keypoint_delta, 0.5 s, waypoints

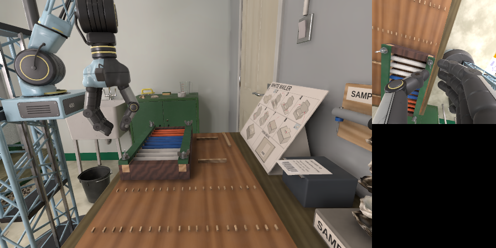R -207 138 524, 1 100 -1, -99 0 -17, 20, tips 0 -23 176, 30 16 177, 0 19 178, -30 21 178. Camera 322, -1 27 96, 100 5 0

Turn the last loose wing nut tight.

R483441511539500507460499494t500479500i500525501m500521500r500520500
